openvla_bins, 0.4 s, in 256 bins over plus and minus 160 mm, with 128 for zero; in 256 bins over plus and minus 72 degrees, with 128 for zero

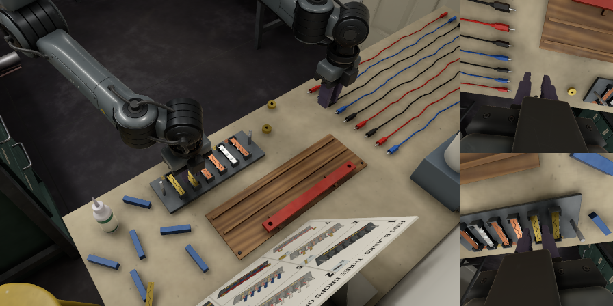R -95 45 794, -5 49 87, -80 50 -33, 22. L 249 -137 863, 0 61 80, -80 48 -36, 22. Base. Camera 710, 0 -60 -80

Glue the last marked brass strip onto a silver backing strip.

118 163 80 122 132 144 59 128 128 128 128 128 128 59 128 128 128
